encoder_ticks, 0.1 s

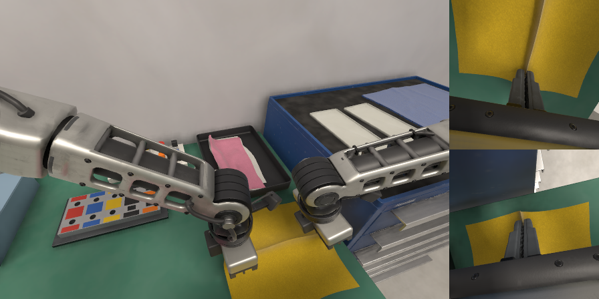R joints 89 67 -118 139 63 -93 -11, 264 -312 32, -2 -38 -93, -100 5 0, 2. L joints 101 -10 -117 101 -86 54 15, 280 -111 29, -1 -9 -100, -100 5 0, 2. Torso joints 402. Base. Head -20 40. Camera 120 -29 465, 72 -26 -64, -34 -94 0
3058,2815,707,3624,2762,986,1918,2,3198,1931,711,3202,1075,2665,2220,2,402,0,0,2048,1820,2503

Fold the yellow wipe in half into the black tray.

3096,2827,741,3645,2818,947,1906,5,3228,1951,746,3218,1107,2693,2204,5,402,0,0,2048,1820,2503
